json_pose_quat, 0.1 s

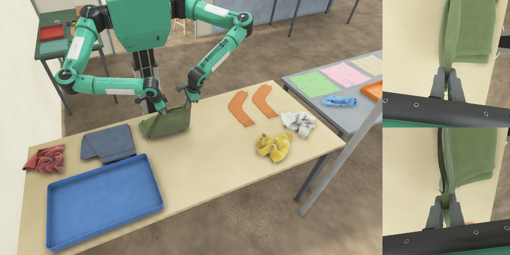R 517 -24 1035, -18 24 -95, -98 -4 18, 10. L 514 114 1035, -19 -20 -96, -98 4 18, 6. Base. Camera 1455 -197 1870, -66 23 -72, 35 94 -2
{"right": {"position": [0.517, -0.024, 1.035], "rotation": [0.024, -0.705, 0.693, 0.151], "gripper": 0.010}, "left": {"position": [0.514, 0.114, 1.035], "rotation": [0.140, 0.692, -0.708, 0.007], "gripper": 0.006}, "base": [0.000, 0.000, 0.000]}

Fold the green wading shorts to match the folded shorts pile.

{"right": {"position": [0.519, -0.024, 1.031], "rotation": [0.024, -0.704, 0.693, 0.150], "gripper": 0.006}, "left": {"position": [0.517, 0.115, 1.032], "rotation": [0.139, 0.692, -0.708, 0.007], "gripper": 0.007}}
